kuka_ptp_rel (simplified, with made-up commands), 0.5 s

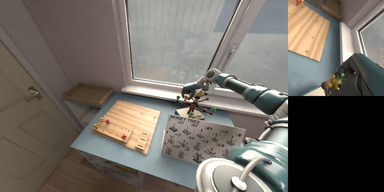R joints 71 97 -78 79 119 -57 -51, 428 -574 1158, -2 -2 -100, 92 40 -3, 11, tips 15 27 124, 15 62 125, 6 45 63, -10 43 56, -22 42 51. Torso joints 885. Base. Head -30 40. Camera 125 -50 1616, 66 -38 -64, -50 -87 0

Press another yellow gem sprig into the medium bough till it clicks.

PTP_REL {A1 -0.17, A2 -0.07, A3 -0.23, A4 0.02, A5 0.15, A6 0.39, A7 -0.13}
GRIP(14.3)
SET_thumb({thumb_x -1.2, thumb_y -20.5, thumb_z 5.0})
SET_index({index_x -3.3, index_y 19.8, index_z 6.2})
